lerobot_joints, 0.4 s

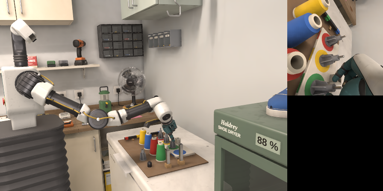R joints 51 22 53 49 -75 -88, 663 -363 65, 38 -14 -91, 41 91 3, 14, tips 15 27 124, 15 68 125, 7 43 68, -10 41 60, -22 40 55. Torso joints 381. Base. Camera -88 -1364 545, 49 85 -19, 86 -51 -4
{"j1.pos": 50.9, "j2.pos": 21.9, "j3.pos": 52.6, "j4.pos": 49.1, "j5.pos": -75.5, "j6.pos": -87.7, "grip.pos": 14, "thumb_x.pos": 15.5, "thumb_y.pos": 26.6, "thumb_z.pos": 124.3, "index_x.pos": 15.0, "index_y.pos": 67.6, "index_z.pos": 125.5, "middle_x.pos": 6.8, "middle_y.pos": 43.1, "middle_z.pos": 68.3, "ring_x.pos": -9.9, "ring_y.pos": 41.1, "ring_z.pos": 60.5, "little_x.pos": -22.0, "little_y.pos": 39.6, "little_z.pos": 55.1, "t1.pos": 381.0, "forward.pos": 0.0, "left.pos": 0.0, "turn_left.pos": 0.0}

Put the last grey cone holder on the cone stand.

{"j1.pos": 44.5, "j2.pos": 26.2, "j3.pos": 69.9, "j4.pos": 53.6, "j5.pos": -83.6, "j6.pos": -80.2, "grip.pos": 20, "thumb_x.pos": 15.5, "thumb_y.pos": 22.5, "thumb_z.pos": 124.3, "index_x.pos": 15.0, "index_y.pos": 70.9, "index_z.pos": 125.4, "middle_x.pos": 5.8, "middle_y.pos": 43.7, "middle_z.pos": 73.4, "ring_x.pos": -9.9, "ring_y.pos": 40.1, "ring_z.pos": 65.7, "little_x.pos": -21.0, "little_y.pos": 39.3, "little_z.pos": 59.8, "t1.pos": 381.0, "forward.pos": 0.0, "left.pos": -0.1, "turn_left.pos": 0.0}
